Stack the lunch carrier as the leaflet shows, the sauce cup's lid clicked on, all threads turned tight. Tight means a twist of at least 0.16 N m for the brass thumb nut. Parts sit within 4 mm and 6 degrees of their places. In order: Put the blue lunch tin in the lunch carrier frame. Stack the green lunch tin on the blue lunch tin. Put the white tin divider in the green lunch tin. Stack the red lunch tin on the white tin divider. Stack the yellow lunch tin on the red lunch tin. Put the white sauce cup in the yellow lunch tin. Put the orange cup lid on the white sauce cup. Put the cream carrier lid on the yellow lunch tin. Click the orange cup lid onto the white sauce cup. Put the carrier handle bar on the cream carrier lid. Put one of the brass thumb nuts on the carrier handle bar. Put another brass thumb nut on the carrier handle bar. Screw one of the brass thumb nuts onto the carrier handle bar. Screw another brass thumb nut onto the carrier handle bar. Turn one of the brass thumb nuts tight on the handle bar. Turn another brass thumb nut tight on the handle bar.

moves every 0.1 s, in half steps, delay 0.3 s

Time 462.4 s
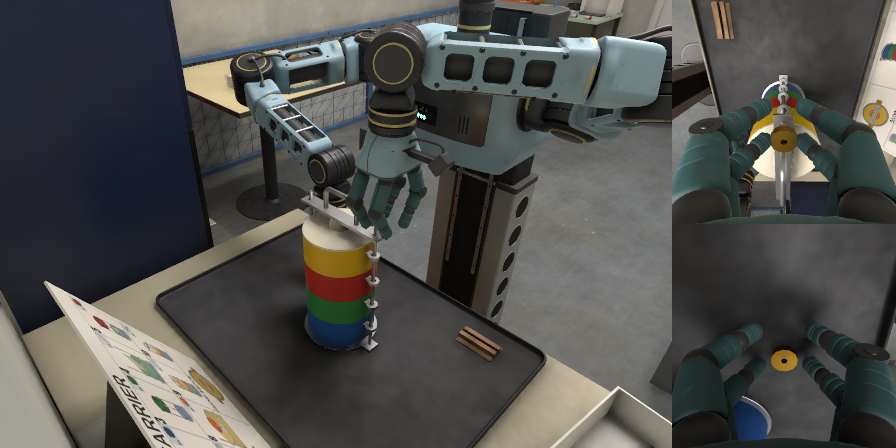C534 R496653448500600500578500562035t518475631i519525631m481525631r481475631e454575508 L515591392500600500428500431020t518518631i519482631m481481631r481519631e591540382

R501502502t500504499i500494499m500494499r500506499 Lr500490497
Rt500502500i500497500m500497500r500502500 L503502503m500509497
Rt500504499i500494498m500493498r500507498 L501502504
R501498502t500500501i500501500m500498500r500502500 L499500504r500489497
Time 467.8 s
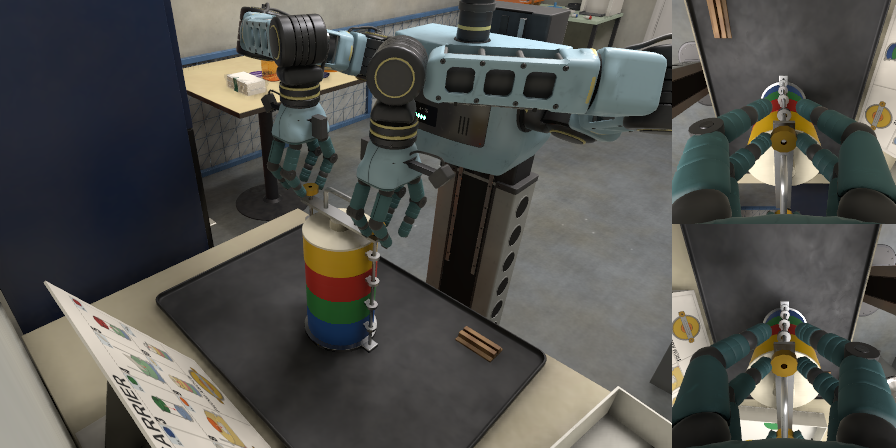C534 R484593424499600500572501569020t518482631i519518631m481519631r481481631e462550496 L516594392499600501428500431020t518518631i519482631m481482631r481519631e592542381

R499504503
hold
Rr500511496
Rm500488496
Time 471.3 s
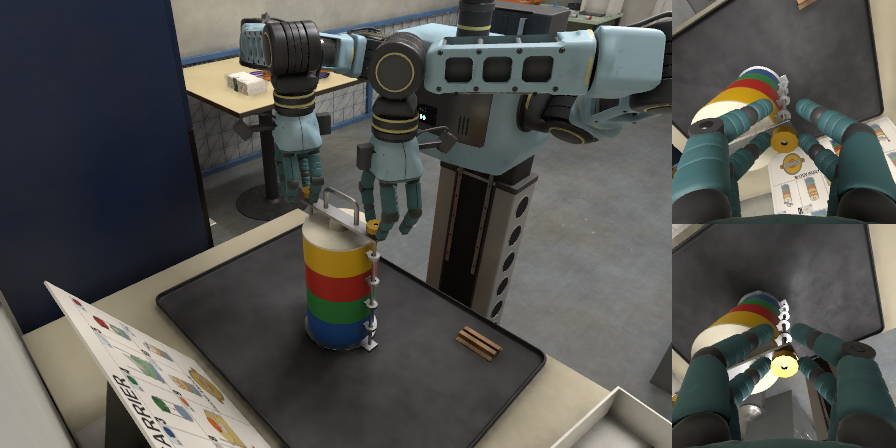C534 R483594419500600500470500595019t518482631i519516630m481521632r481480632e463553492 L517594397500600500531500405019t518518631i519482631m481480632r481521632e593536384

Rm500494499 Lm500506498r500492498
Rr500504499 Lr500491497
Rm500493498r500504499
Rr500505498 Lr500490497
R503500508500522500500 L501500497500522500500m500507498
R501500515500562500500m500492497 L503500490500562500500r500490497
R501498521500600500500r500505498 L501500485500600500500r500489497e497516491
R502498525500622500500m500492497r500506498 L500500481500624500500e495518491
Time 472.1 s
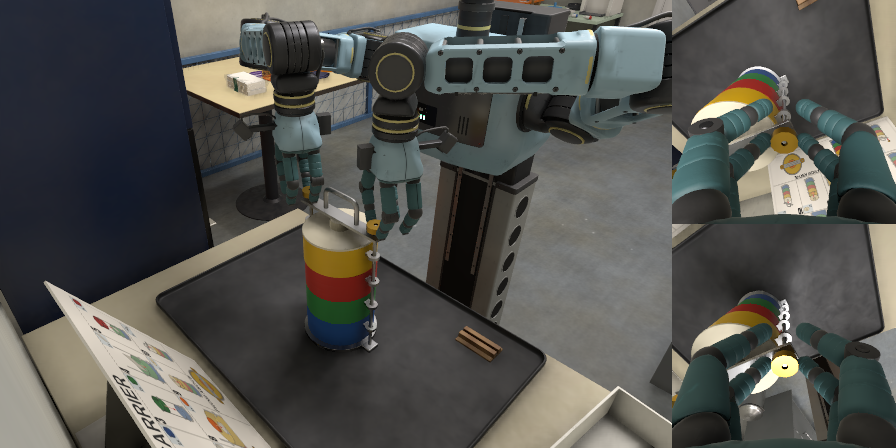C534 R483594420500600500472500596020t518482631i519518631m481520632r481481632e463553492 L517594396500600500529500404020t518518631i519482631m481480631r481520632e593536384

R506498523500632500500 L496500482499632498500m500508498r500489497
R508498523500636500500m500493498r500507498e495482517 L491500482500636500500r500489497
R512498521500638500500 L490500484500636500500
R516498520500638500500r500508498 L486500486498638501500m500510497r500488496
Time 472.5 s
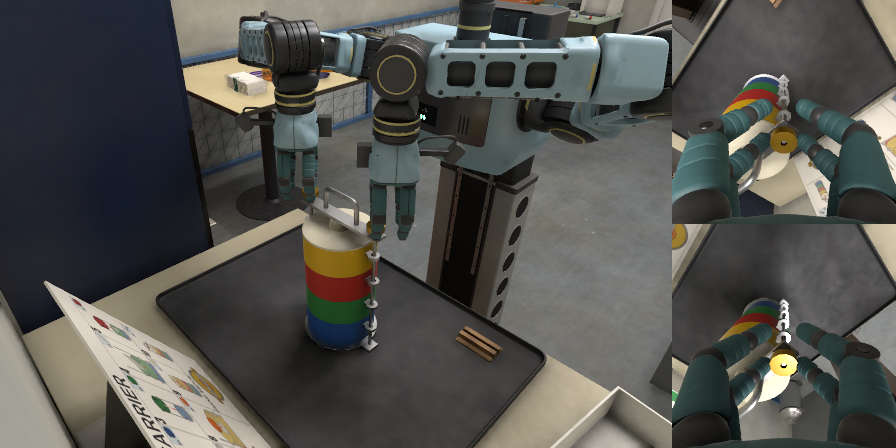C534 R483594422500600500529500596020t518482631i519518631m481518631r481480631e462552495 L517594393500600500471500404020t518518631i519482631m481480631r481519631e593539382

R519498517500638500500 L484500491498638501500
R520498514502638499500 L481500494498638501500m500511497
R522498509499638498500r500509497 L480498499498638501500e476514498
R524498506499638498500 L480498503500638500500m500511497e477512500
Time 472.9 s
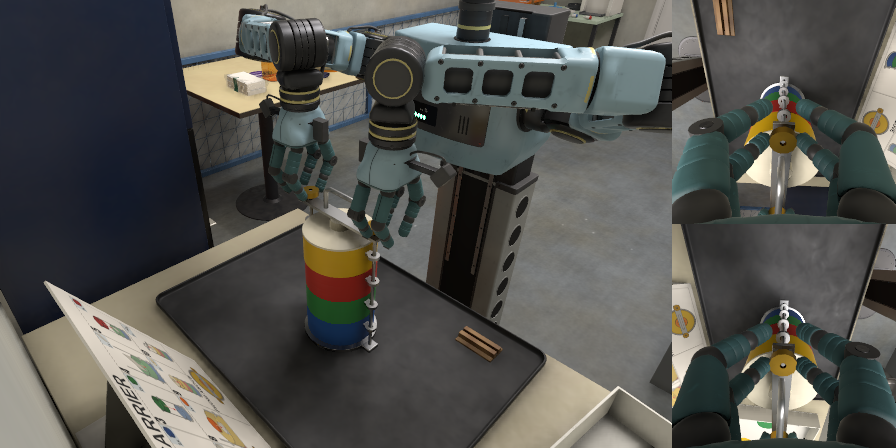C534 R486594425500600500586501551020t518482631i519518631m481518631r481480632e461549497 L515594391500600500414500449020t518518631i519482631m481480631r481519631e591542381

R515498505500588500500t500493500i500506500m500501499r500502498 L489498504500590500500t500507500i500493500m500504498r500496497
R501498504500502500500m500502499r500501498 L501500504500502500500m500503498r500497497
R489498504500420500500m500503499r500500498 L514500503498420501500t500505500m500502498r500498498
R481500500500370500500m500503500r500500499 L523498505498368501500m500501498r500498498
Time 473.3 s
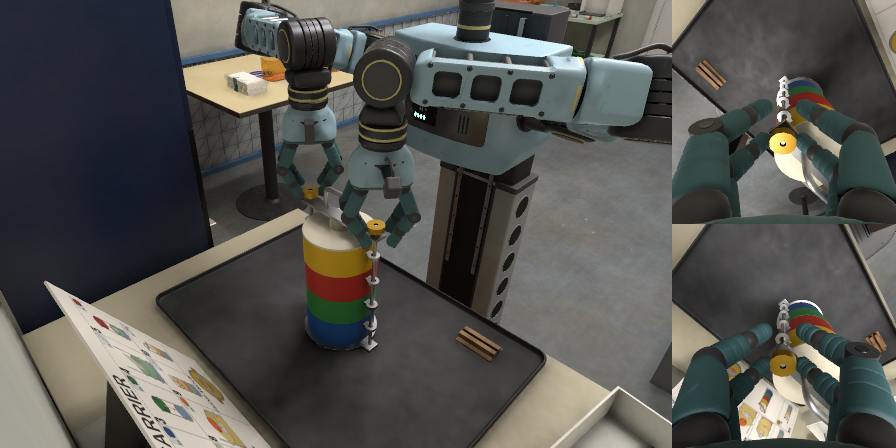C534 R488594426500600500599500484023t518481631i519519631m481519631r481480631e462546498 L512594390501600500401501516022t518520631i519481631m481480631r481519631e587544381

R479500495500348500500m500504500r500500499 L525498510498348501500m500501499r500499499e523480505
R480500490500340500500m500503501r500499500 L524498515500340500500m500500499r500500499e522476507
R482500485500336500500 L521498518500338500500
R485500482500336500500r500499501 L518498521500336500500m500498500r500500501
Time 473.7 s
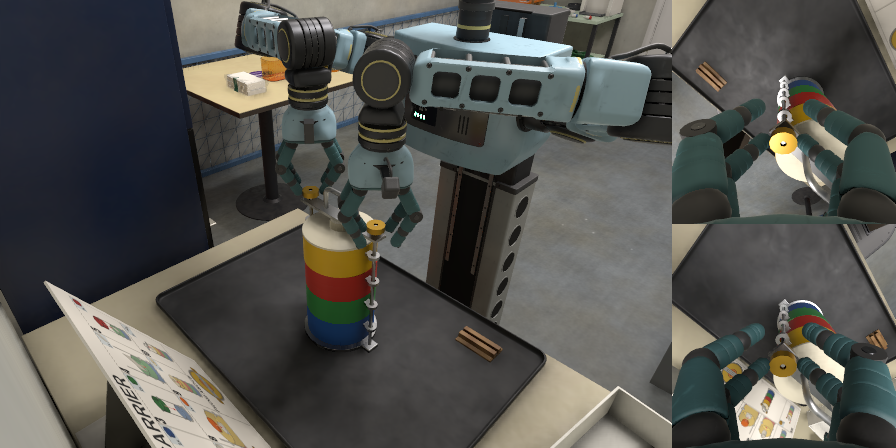C534 R487594426500600500597500525033t518475631i519524631m481522630r481478630e461549498 L514594390500600500403500474033t518524631i519476631m481479630r481520630e590543381

R491500480498334501500t500505500i500495500m500496500r500503501 L511498526500336500500t500495500i500504500m500502501r500502501
R496500478498336501500m500495500r500498501 L506498528500334500500r500503501e500472513
R499498485498388501500t500505500m500495500 L503498520500388500500t500495500i500504500r500502501
R498498501498482501500t500504499i500494499m500494499r500506499 L501500504500482500500t500497500i500504500
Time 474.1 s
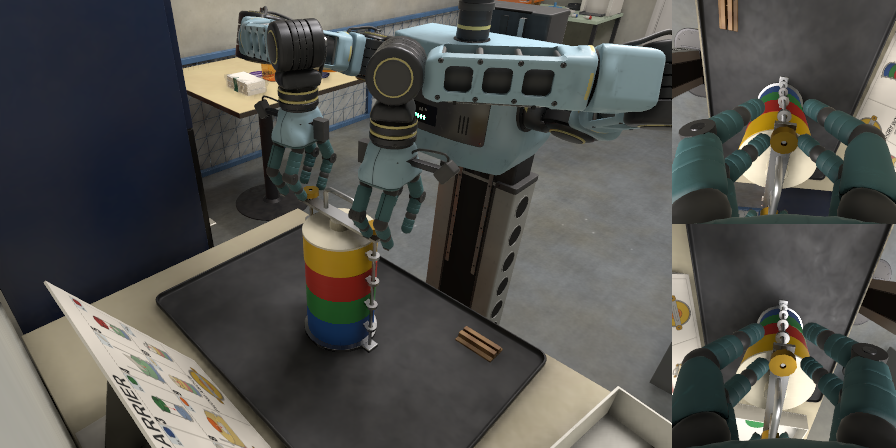C534 R484594423501600500543499590033t518475631i519524631m481524631r481477630e462552495 L517594393500600500457500410033t518524631i519475631m481479630r481521630e593539382

R501500515500572500500t500515494i500477490m500477490r500526490 L500500489500572500500t500491497i500513496m500513496r500486496
R504500522500628500500t500525487i500463478m500462477r500541477 L498500482500628500500t500481491i500529486m500530486r500468486
R509500524500652500500t500523488i500466478m500461475r500541475e494482519 L493500479500652500500t500474485i500538475m500540474r500459475
R513498525500660500500t500490505i500515507m500501501r500501501 L489498481500660500500t500508503i500491504m500500501r500499501e487522492
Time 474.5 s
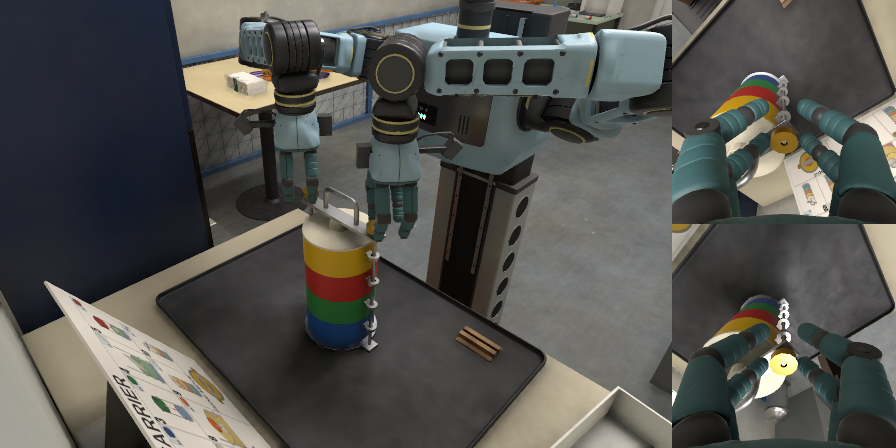C534 R483594421500600500495500600019t518482630i519517630m481519631r481479631e462553494 L517594395500600500504500400021t518518631i519481631m481480631r481523631e593538383

R519498523500664500500t500488505i500517507 L483498483500662500500i500485507r500500502e481520494
R521498518502664499500m500502501 L481498488500664500500t500511505m500500501e477518495
R526500512502664499500r500503500 L478500493500664500500e473520497
R525500506501664497500i500503501r500505500 L476500498498666501500r500497500e470520498
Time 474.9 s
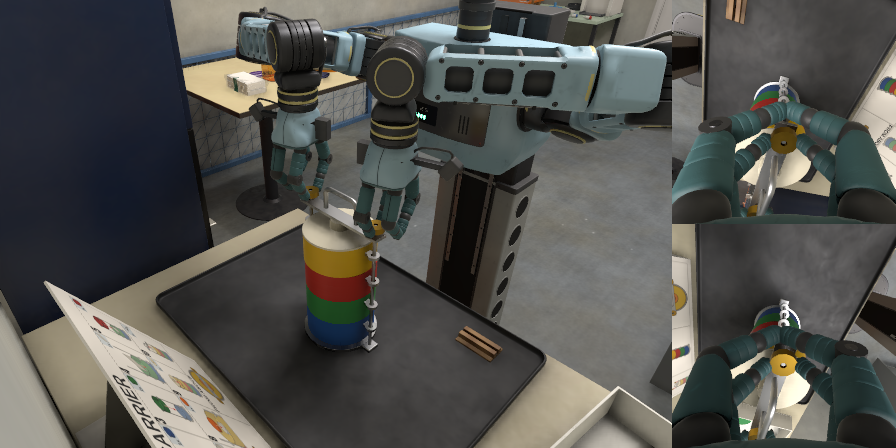C534 R485594424500600499568501573001t518489628i519506627m481518631r481480631e461550497 L516594392500600500432500427001t518510628i519493626m481481631r481519630e591542381

R518500504500612500500t500494500i500507500m500506500r500497499 L484500502498612501500t500507500i500493500m500496499r500504499e478514499
R504500505500518500500m500507500 L499500503498518501500t500506500i500493500m500495499r500505499e496504499
R491498503500428500500r500496499 L514500503501428502500m500495499r500506499
R481498500500372500500m500502499r500498499 L523498505501372502500m500498500r500503500
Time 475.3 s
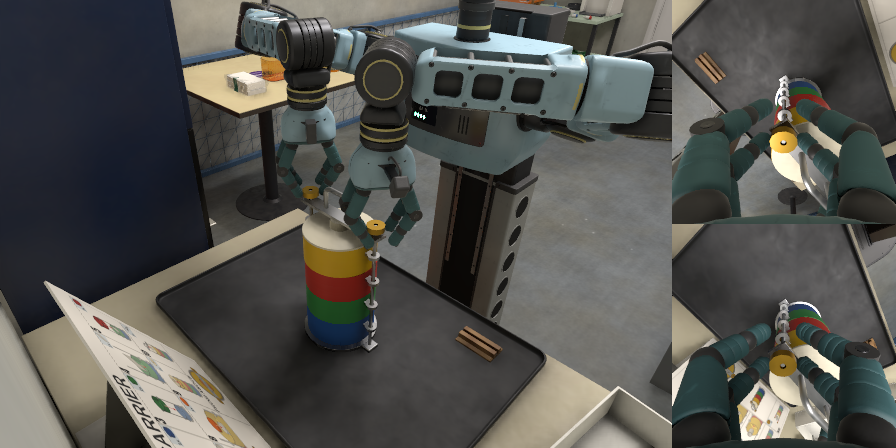C534 R488594426500600500600500495022t518481631i519519631m481520631r481479632e462547497 L512594390501600500400500505021t518519631i519482631m481480632r481520632e587544381

R477498495500348500500m500499500r500499500 L524498508500348500500r500501500e521480505
R478500491500340500500 L524500513500340500500r500499500
R482500485500338500500m500499500 L519498519500336500500
R485500482500336500500 L516498522500336500500
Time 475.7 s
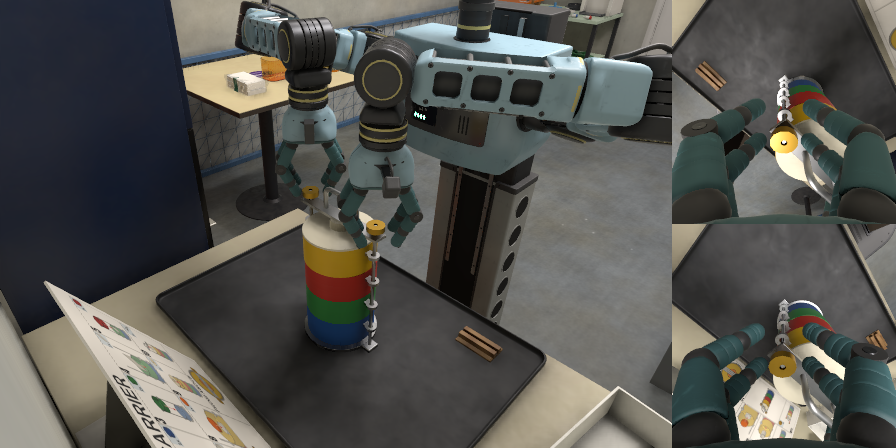C534 R487594426500600500597500525033t518475631i519524631m481526631r481475631e462549497 L514594391500600500403500475033t518524631i519476631m481475631r481525631e590543381

R491498480498336501500t500504500i500496500m500495500r500505500 L511498526500336500500t500495500i500505500m500505500r500495500e504474511
R496500478498336501500m500495500 L506500528502336499500r500495500e498470513
R500500481498362501500t500504500i500496500m500495500r500505500 L502498525502362499500t500495500i500505500m500506500r500495500
R500500489498408501500i500498500m500499500r500501500 L502498516502408499500t500495499i500507498m500508498r500493498
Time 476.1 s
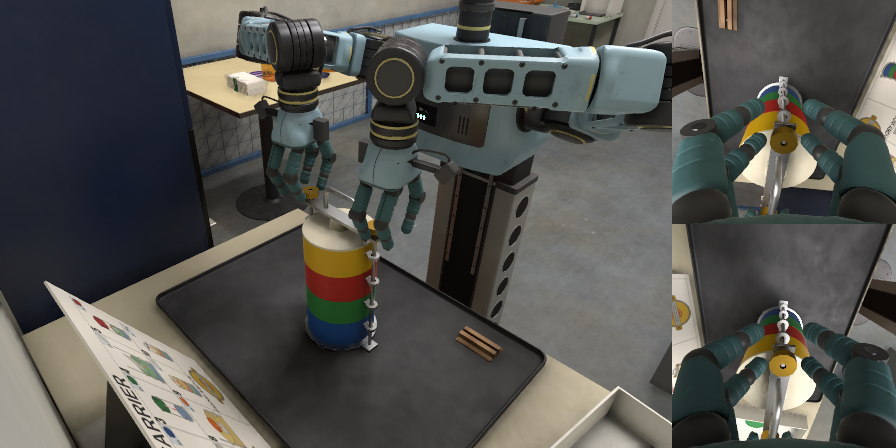C534 R484594423501600500543499590033t518475631i519525631m481525631r481475631e462552495 L517594393499600500458499409033t518524631i519475631m481475631r481525631e593540382

R501500496t500508498i500486496m500485495r500514495 Lt500486494i500521491m500521491r500478491
Rt500520491i500469485m500468484r500532484 Lt501500500i500501500m500502500r500498500
Rt500528484i500459472m500457470r500544470 Lt500504501
Rt500494503i500510504m500500501r500501500 L501498504t500507503
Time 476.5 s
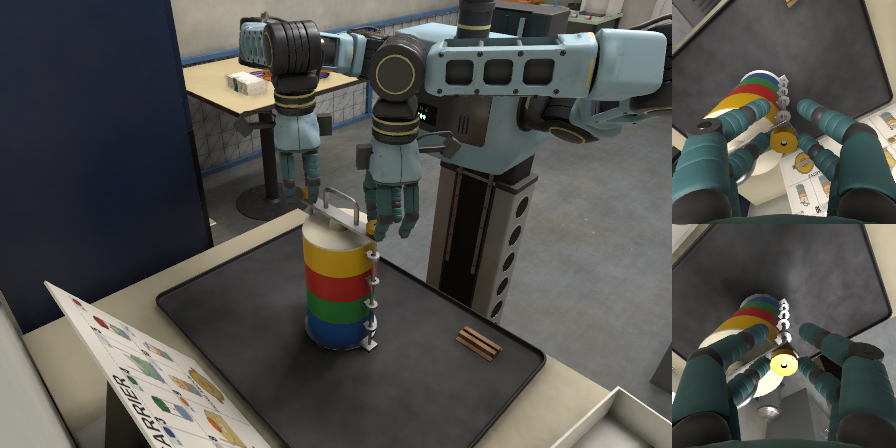C534 R483594420500600500475500597024t518480631i519520631m481520631r481480631e463553493 L517594396500600500525500403018t518517631i519483630m481481631r481519631e593536384

Rt500489505r500500501 Lr500498500
Ri500516507 Lm500503500
R500498506500526500500m500499500 L501500497498526501500m500504499
R501500515500574500500r500503500 L500500489498574501500r500497499
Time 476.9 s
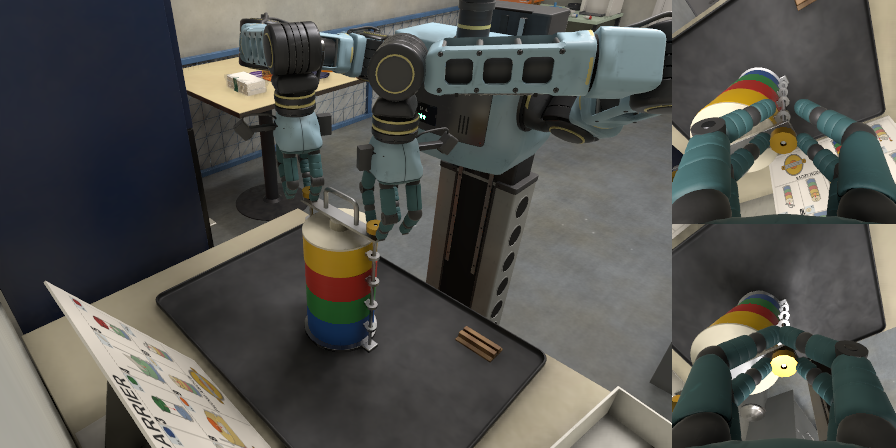C534 R483594420500600500471500596000t518489628i519506626m481519631r481481631e463553493 L517594396500600500529500404018t519518631i519483631m481480632r481520631e593536384

R502500523500618500500i500501500m500498499 L500500483500618500500r500496499
R505500526500646500500r500503499 L497500480500646500500m500504499
R509500526500658500500m500497499r500504499 L493500479500658500500e490524491
R513500525502662499500e497480516 L489500481500662500500r500496499
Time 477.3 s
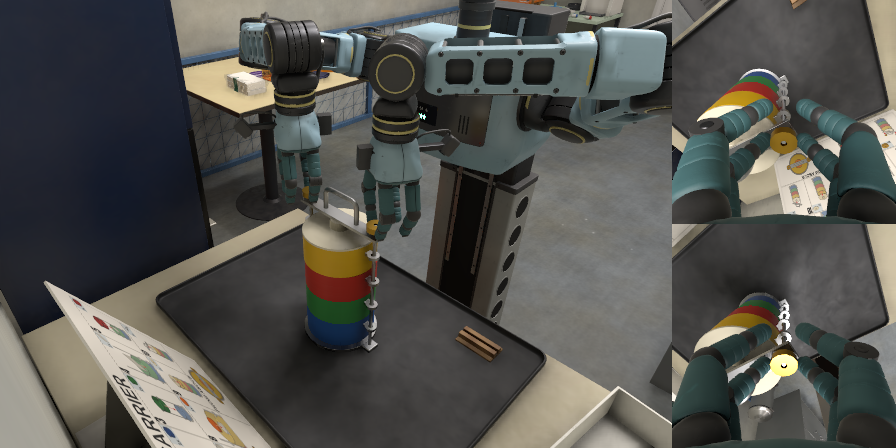C534 R483594421500600500491500600021t518482631i519518631m481520632r481480632e462553494 L517594395500600500509500400020t519518631i519482631m481481632r481520632e593538383

R518498521502664499500m500497499r500505498 L483500483498664501500m500505498r500495499
R521498518501666497500m500496499 L479498488498664501500
R524498513500664500500r500506498 L476498494498664501500
R526498508500664500500 L476498498498664501500m500506498
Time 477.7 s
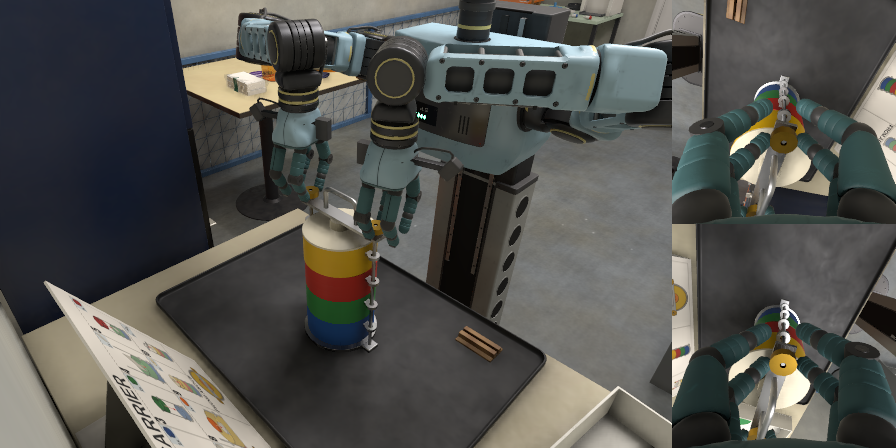C534 R485594424500600499568501573021t518482631i519518631m481519631r481480632e461550497 L516594392500600501432501427020t519518631i519482631m481480632r481519632e591542381

R519498506500612500500t500494500i500506500m500504499r500499498 Lt500506500i500493500m500499498r500503499
R504500505499518498500m500505499 L499500503500518500500m500498498e496498501
R491498503499428498500m500505499r500498498 L514500503500428500500m500497499r500504499
R481498500500372500500m500503500 L521500505500372500500r500504500
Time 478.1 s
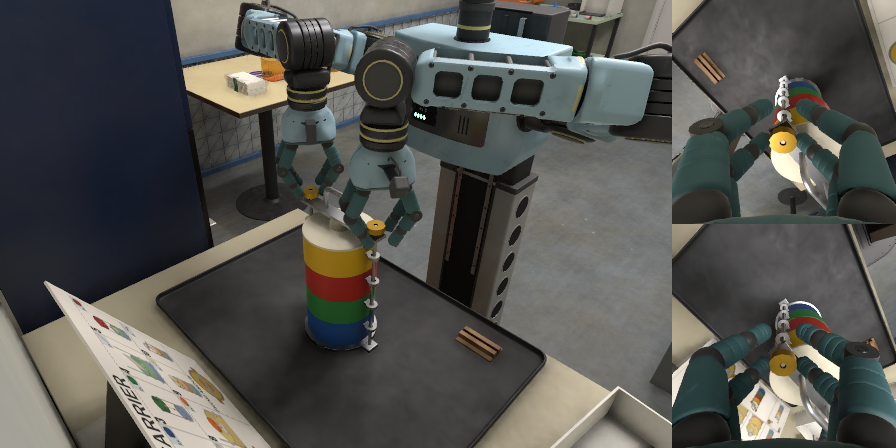C534 R488594425499600500600501495021t518481631i519518631m481519631r481480632e462547497 L512594390500600500400500505020t519518631i519482631m481480631r481519632e587545381

R477500495500348500500r500498500 L524498508500348500500m500497501
R478500491500340500500i500501500r500498501 L524498513500340500500
R482500485500338500500 L521498518500336500500e516474509
R485500482499336503500r500499501 L517500524500336500500
